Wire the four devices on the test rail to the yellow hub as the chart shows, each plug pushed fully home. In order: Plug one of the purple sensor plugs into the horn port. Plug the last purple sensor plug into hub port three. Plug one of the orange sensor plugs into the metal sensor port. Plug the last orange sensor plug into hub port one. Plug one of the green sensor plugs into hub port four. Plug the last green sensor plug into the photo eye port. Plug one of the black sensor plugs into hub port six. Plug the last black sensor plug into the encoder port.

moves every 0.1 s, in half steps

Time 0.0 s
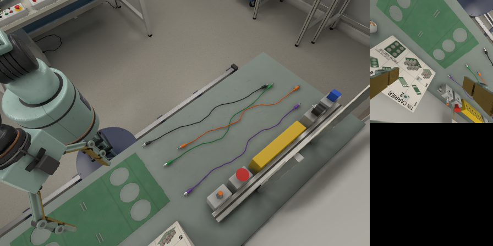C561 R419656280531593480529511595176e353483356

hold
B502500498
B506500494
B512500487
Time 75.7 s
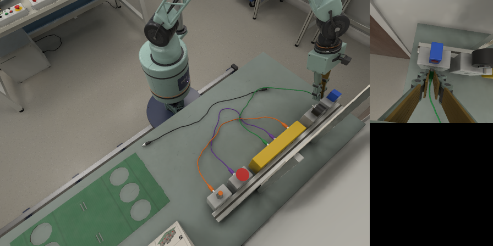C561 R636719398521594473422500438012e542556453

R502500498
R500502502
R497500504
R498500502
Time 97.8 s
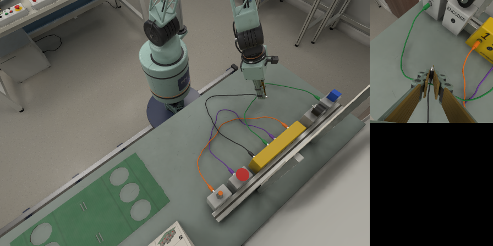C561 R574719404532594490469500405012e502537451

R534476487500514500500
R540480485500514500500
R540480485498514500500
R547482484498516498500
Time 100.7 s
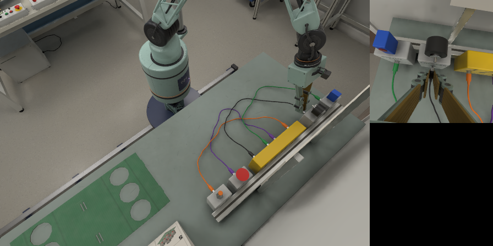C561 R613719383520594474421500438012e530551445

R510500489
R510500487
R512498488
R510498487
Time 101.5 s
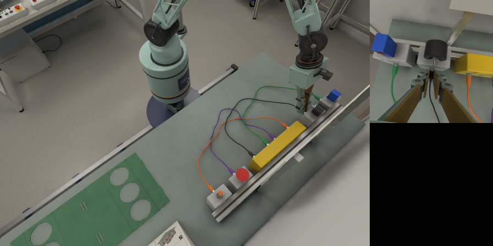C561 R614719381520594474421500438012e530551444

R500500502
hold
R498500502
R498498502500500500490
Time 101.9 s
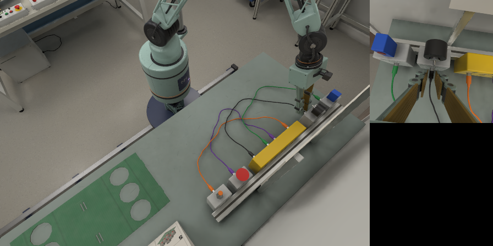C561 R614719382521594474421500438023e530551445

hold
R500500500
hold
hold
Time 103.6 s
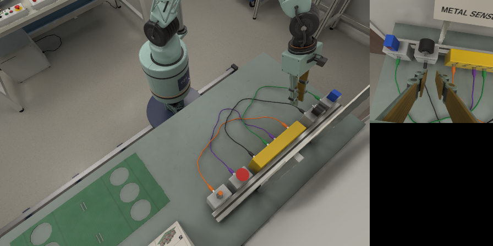C561 R601702384521594474421500438027e514541452

R402460476
R399466474
R399468472
R401470470
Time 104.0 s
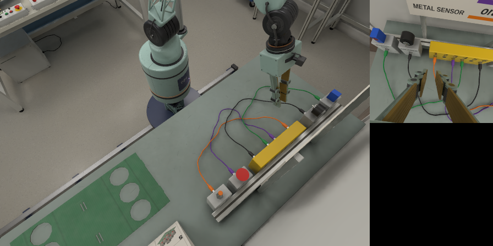C561 R579694379522594474422502438027e497535456

R401470472499502504500
R411474475
R426478480
R446484482
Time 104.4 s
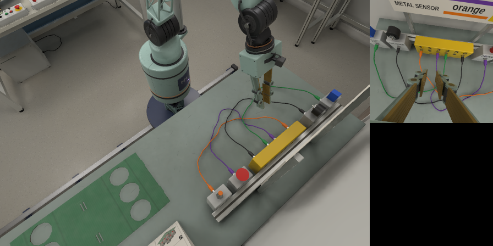C561 R562689374522594474422502438027e484531460

R463490489
R479496493
hold
hold
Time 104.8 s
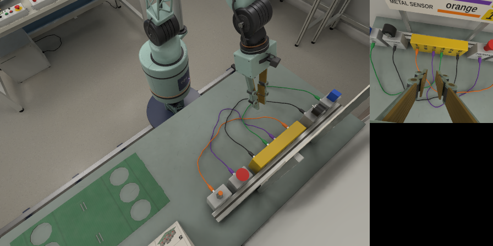C561 R558688373521594474421501438027e481530461

hold
hold
hold
hold
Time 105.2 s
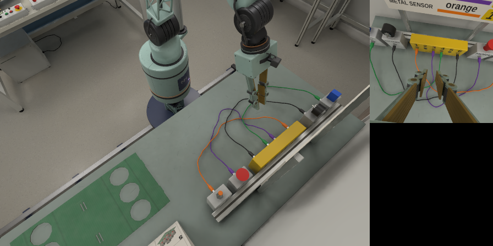C561 R558688373521594474421500438027e481530461

hold
hold
hold
hold
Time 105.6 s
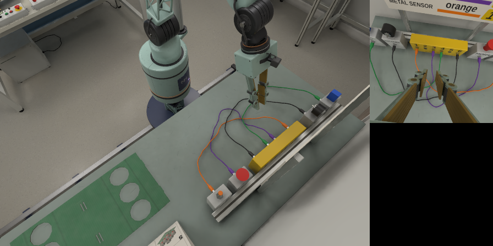C561 R558688373520594474421500438027e481530461

hold
hold
hold
hold
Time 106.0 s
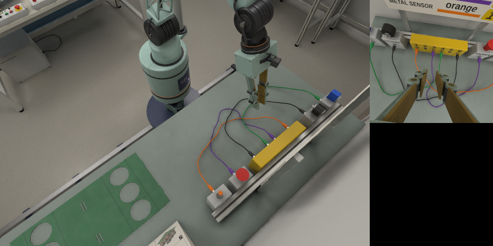C561 R558688373520594474421500438027e481530461

done
